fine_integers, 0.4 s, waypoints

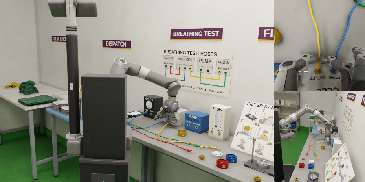R 536 -349 37, 10 5 -99, 65 75 10, 2, tips 0 -15 158, 30 109 169, 0 10 160, -30 109 169. Base. Camera -1254 -210 616, 98 5 -19, 6 -100 1
53574,-34941,3682,10732,28653,1233,174,0,-1538,15809,3034,10865,16887,0,966,16035,-3034,10853,16901,0,0,0

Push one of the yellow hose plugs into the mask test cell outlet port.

54715,-35976,3768,10602,28649,1168,0,0,-1044,15513,3034,10344,17248,0,277,15630,-3034,10328,17216,-6,0,3
